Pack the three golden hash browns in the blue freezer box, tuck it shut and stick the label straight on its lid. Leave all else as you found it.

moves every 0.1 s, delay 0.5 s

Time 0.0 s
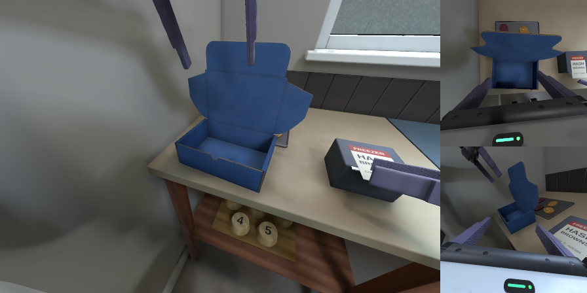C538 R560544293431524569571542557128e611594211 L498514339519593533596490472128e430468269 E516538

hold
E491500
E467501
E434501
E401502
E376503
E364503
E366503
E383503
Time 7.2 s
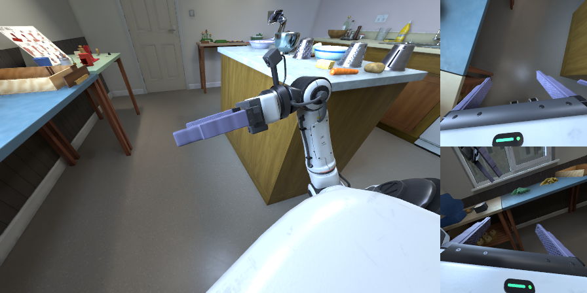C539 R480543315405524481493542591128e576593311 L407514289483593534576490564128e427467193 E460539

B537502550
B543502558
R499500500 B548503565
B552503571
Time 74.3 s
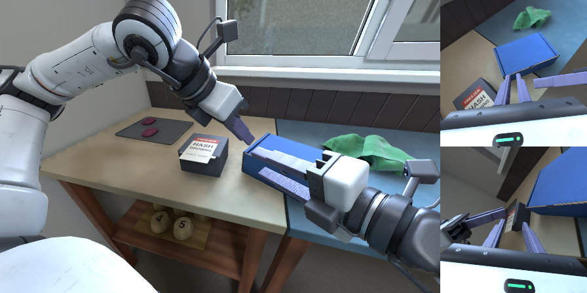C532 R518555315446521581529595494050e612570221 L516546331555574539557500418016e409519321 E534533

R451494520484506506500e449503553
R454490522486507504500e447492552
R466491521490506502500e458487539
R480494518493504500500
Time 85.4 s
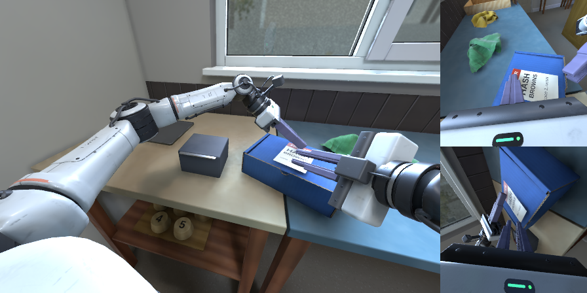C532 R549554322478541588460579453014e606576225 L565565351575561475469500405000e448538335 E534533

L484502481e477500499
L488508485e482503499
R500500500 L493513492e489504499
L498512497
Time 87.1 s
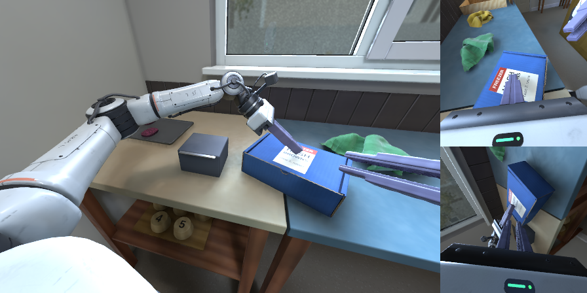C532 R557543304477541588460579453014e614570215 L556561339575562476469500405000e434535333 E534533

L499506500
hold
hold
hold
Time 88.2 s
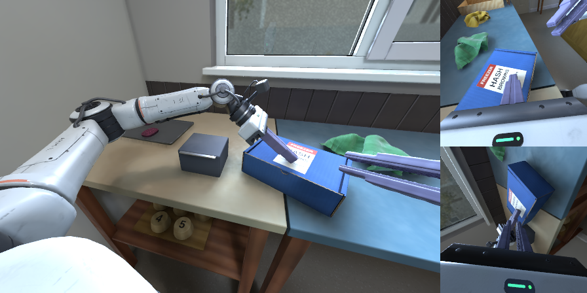C532 R557543304478541588460579453014e614570215 L551565334576561476469500405000e428537333 E534533

R500500500500500500540 L500496501500500501540
R500500500500500500540 L498485501500500501540
R500500500500500500540 L493475503500500500540
R500499500500500500536 L485472505500500500540
L475469509500500500535
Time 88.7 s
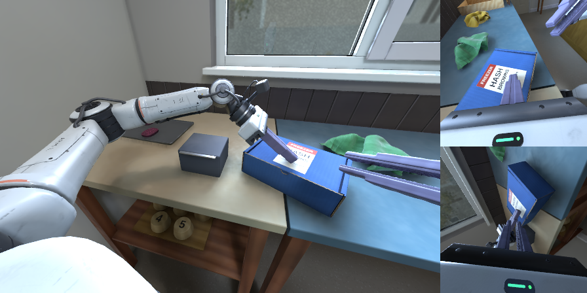C532 R557543305478541588460579453014e614570215 L551565334576561476469500405000e428537333 E534533

L468466511
L466465511e483487493
L467467510
L474474508
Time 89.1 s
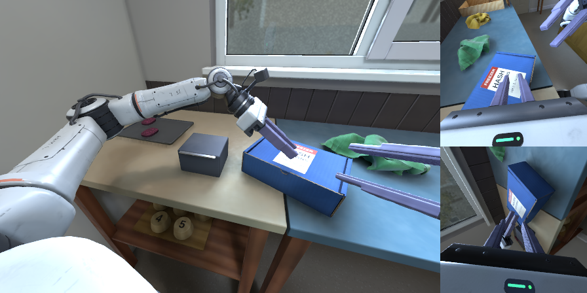C532 R557543304478541588460579453055e614570215 L548556335575561476469500405043e427534332 E534533

R500501500 L482483506
L491491504
hold
hold
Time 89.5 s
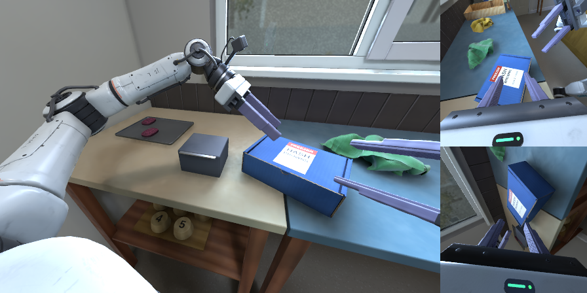C532 R557543305477541588460579453060e614570215 L533542340575561476469500405060e419530329 E534533

hold
hold
hold
hold
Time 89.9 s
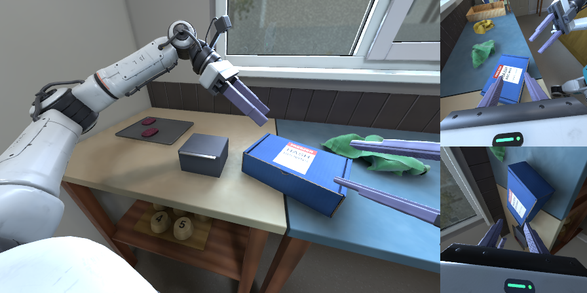C532 R557544304478541588460579453060e614570215 L528537341575561476469500405060e417529328 E534533

R499500499
hold
R500500500
hold
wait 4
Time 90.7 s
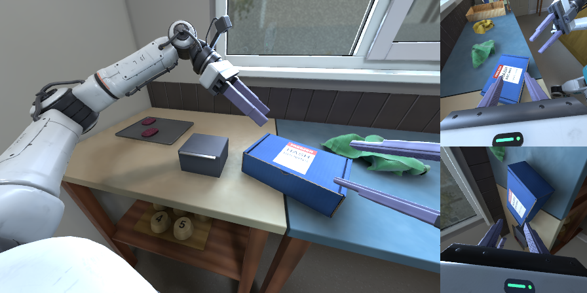C532 R557544304478541588460579453060e614570215 L529537341575561476469500405060e417529328 E534533

hold
hold
hold
hold
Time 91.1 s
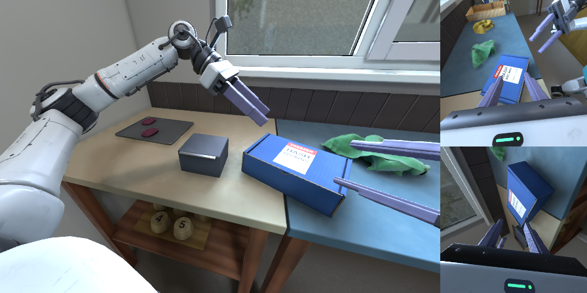C532 R557544304478541588460579453060e614570215 L529537341575561475469500405060e417529328 E534533

hold
hold
hold
hold
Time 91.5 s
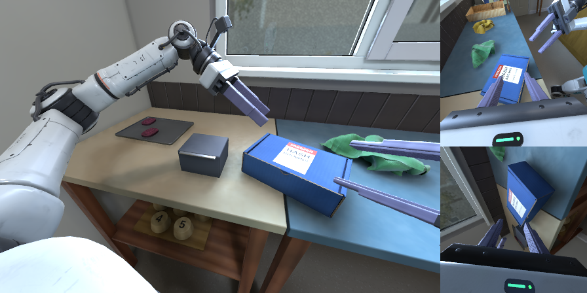C532 R557544304478541588460579453060e614570215 L529537341575561475469500405060e417529328 E534533

done
